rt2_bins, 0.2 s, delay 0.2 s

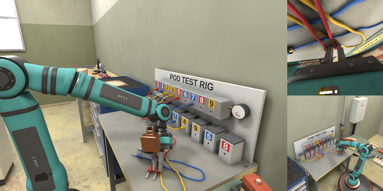R 349 -265 20, -47 -34 -82, 34 -92 19, 14. Camera -61 -607 479, 68 68 -28, 70 -71 -2

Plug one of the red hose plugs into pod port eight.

0 131 122 142 129 130 154 255
